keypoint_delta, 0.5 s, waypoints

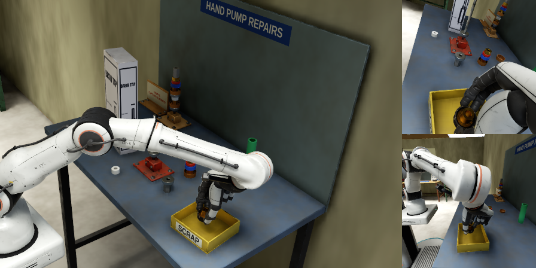R 77 900 1081, -24 97 -4, -17 0 99, 38, tips 21 34 176, 34 93 178, 8 94 178, -15 60 80, -31 60 72. Camera 981, 3 50 86, 100 -7 0

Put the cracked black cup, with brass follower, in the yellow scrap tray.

R496533505497499514502499485t501514497i499492498m500494498r500500500l501499500
